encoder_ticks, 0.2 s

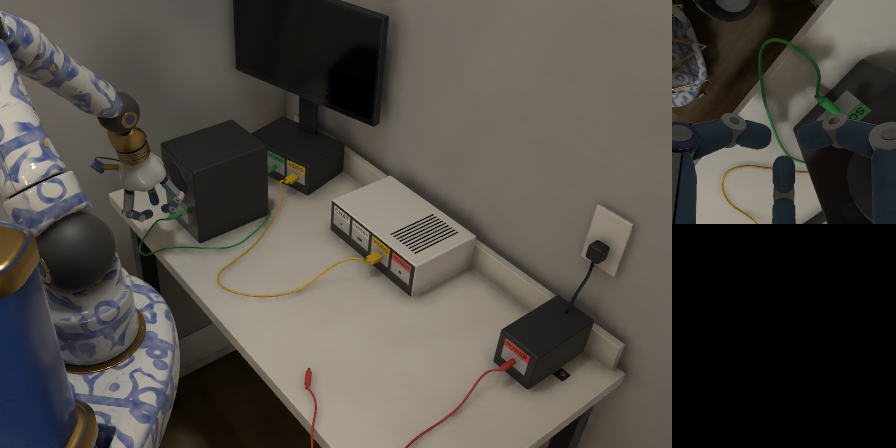R joints -55 39 -55 127 53 29 -2, 460 24 102, 17 -13 -98, 80 -56 22, 23, tips 0 -19 133, 17 10 133, -17 9 133. Torso joints 528. Base. Camera -695 -415 1000, 79 5 -61, 10 -99 4
1421,2494,1421,3490,2647,2375,2023,23,0,-19,133,17,10,133,-17,9,133,528,0,0,2048

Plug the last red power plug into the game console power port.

1529,2379,1413,3516,2542,2429,1816,23,0,-19,133,17,10,133,-17,9,133,528,0,0,2048
